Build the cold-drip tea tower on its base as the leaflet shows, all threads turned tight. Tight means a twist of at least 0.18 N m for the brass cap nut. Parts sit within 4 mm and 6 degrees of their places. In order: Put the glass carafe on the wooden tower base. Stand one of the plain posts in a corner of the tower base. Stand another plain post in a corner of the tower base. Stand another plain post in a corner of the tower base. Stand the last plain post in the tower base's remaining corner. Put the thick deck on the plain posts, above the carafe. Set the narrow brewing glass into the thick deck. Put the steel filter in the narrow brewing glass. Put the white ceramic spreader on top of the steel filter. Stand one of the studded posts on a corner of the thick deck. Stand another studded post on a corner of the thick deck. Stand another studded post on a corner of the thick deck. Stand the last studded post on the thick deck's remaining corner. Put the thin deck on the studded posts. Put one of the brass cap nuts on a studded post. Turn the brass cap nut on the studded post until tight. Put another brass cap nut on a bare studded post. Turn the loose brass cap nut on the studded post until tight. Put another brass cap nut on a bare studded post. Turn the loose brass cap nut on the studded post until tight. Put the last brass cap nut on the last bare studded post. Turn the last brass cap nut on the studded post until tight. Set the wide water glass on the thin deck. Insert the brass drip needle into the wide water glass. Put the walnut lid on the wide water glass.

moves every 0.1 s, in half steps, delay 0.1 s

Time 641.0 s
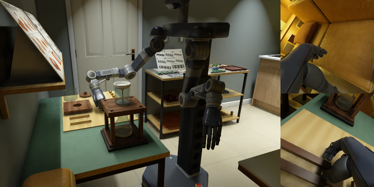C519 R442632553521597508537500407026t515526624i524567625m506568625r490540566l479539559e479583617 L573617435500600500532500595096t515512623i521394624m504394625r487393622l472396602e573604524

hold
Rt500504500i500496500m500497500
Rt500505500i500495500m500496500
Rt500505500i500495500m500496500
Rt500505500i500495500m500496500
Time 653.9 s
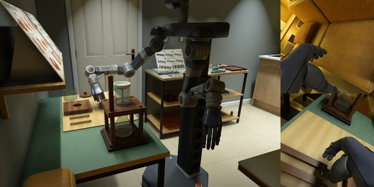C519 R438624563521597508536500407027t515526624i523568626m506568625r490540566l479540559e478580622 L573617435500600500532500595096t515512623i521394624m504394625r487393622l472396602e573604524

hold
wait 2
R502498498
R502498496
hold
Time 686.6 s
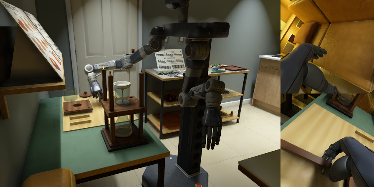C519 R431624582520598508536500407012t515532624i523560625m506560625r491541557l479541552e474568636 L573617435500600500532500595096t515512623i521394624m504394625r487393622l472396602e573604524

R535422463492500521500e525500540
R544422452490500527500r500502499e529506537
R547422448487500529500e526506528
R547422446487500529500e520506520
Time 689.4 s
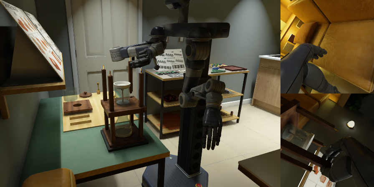C519 R491547495409523465536500407012t515532624i523560625m506560625r490543556l478542551e463543579 L573617434500600500532500595096t515512623i521394624m504394625r487393622l472396602e573604524

hold
hold
R500498504
hold
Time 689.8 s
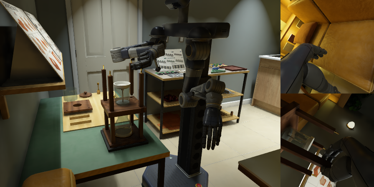C519 R492548493409522465536500407012t515532624i523560625m506560625r490543556l478542551e464544576 L573617434500600500532500595096t515512623i521394624m504394625r487393622l472396602e573604524

hold
hold
R500498504
R499498506
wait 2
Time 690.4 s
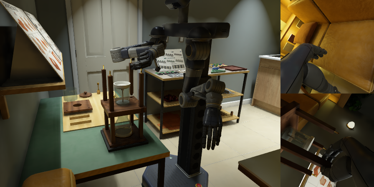C519 R491548493409523465536500407012t515532624i523560625m506560625r490543556l478542551e464544576 L573617434500600500532500595096t515512623i521394624m504394625r487393622l472396602e573604524

R502500502
hold
R502508504500496500500
R501516506500494500500
R501516506
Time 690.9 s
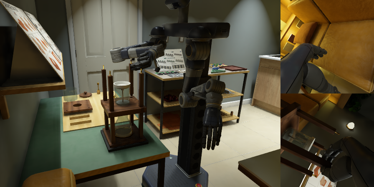C519 R491549493410523463538500407012t515532624i523560625m506560625r490543556l478542551e464545577 L573617434500600500532500595096t515512623i521394624m504394625r487393622l472396602e573604524

R502514504500498500500
R502512502
R502510502
R502510502
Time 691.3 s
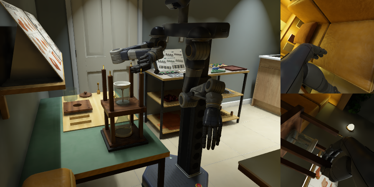C519 R491552493410523462539500408012t515532624i523560625m506560625r490543556l478542551e463547579 L573617434500600500532500595096t515512623i521394624m504394625r487393622l472396602e573604524

R500510504
R500506504
hold
hold
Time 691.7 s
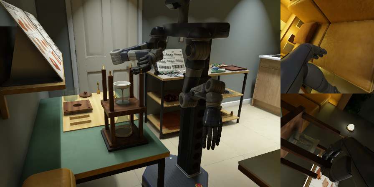C519 R491554494410522462539500408012t515532624i523560625m505560625r490543556l478542551e463548580 L573617434500600500532500595096t515512623i521394624m504394625r487393622l472396602e573604524

hold
Rt501510497i499494498m500495498
R502502502t501500500i500500501m500499500
Rt500499500i500502500m500502500
Rt500498500i500503500m500503500
Rt500497500i500504500m500504500
Rt500495500i500507500m500506500r500499502l500499501
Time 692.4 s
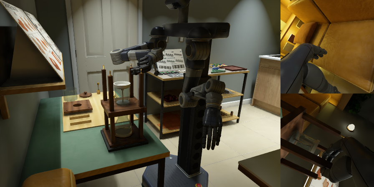C519 R491554494410523462539500408018t514529624i523562626m505562625r490543556l478542551e463548580 L573617434500600500532500595096t515512623i521394624m504394625r487393622l472396602e573604524

Rt501497500r500496504l501498505
Rt501498500r500499505l500499504
Rm501501500r500499503l501498504
Rr500501504l500499504
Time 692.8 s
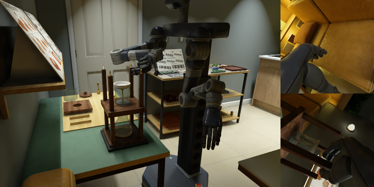C519 R491554494410523462539500408027t515526624i523569626m506568625r490541560l478540555e463548580 L573617434500600500532500595096t515512623i521394624m504394625r487393622l472396602e573604524

Rl501499504
Rr500501503
Rr500500502
hold
Rr500499501
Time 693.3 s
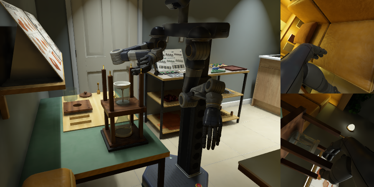C519 R491554494410523462539500408028t515525624i523569626m506568625r490541565l479539559e463548580 L573617434500600500532500595096t515512623i521394624m504394625r487393622l472396602e573604524

R508492505t500492500i500508500m500509500
R519476510t500483500i500516500m500517500r500499501
R524464524t500478500i500521500m500521500
R520458548e496478498
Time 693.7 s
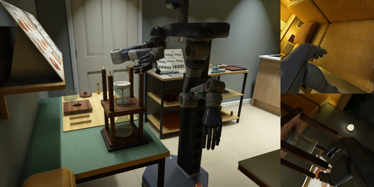C519 R494550496410523462539500408059t515510624i524584626m507584626r490540566l479539559e464547577 L573617434500600500532500595096t515512623i521394624m504394625r487393622l472396602e573604524

R502462568498504498500t500492500e488484521
R474472584497508492500e479498556
R452484584493514485500e479510576
R443490573492522479500
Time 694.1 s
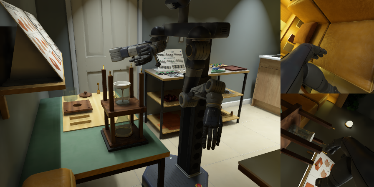C519 R490544512410527466534495406074t515502624i524591626m507591625r490540566l479539559e460545588 L573617434500600500532500595096t515512623i521394624m504394625r487393622l472396602e573604524

R441494557490526477500
R444498543490526475500
R445498535490526475500
R445498533488526475500
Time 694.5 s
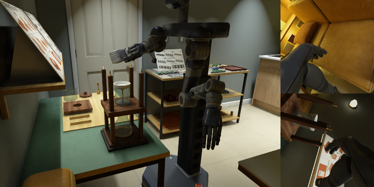C519 R479544522411541479516485402074t515502624i524591626m507591625r490540566l479539559e460550598 L573617435500600500532500595096t515512623i521394624m504394625r487393622l472396602e573604524

R445500533488526475500
R445500533490524475500
R445502533490524477500e509518539
R443506533490526477500
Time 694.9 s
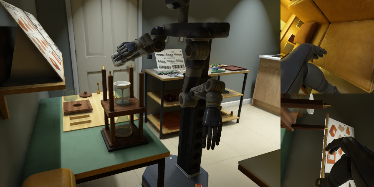C519 R465545531419558493491475404074t515502624i524591626m507591625r490540566l479539559e462558609 L573617435500600500532500595096t515512623i521394624m504394625r487393622l472396602e573603524

R443510533490524475500
R445516533488524475500
R445524535488526477500
R443530535490526477500
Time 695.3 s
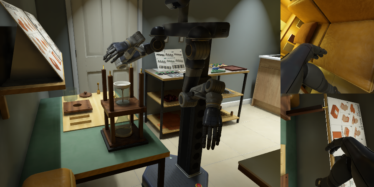C519 R452549538431572502467471410074t515502624i524591626m507591625r490540566l479539559e466564616 L573617435500600500532500595096t515512623i521394624m504394625r487393622l472396602e573603524

R443538533490524475500
R443548533490524475500
R443558535490524475500e533540531
R443570535490524477500e539542532
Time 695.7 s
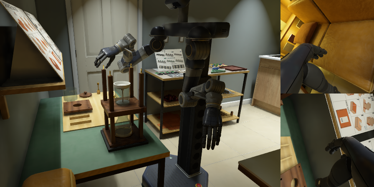C519 R440561546447585507446473420074t515502624i524591626m507591625r490540566l479539559e473573623 L573617435500600500532500595096t515512623i521394624m504394625r487393622l472396602e573603524

R443578535488524477500
R445580535488524475500
R445580535490524475500
R443580533490524477500
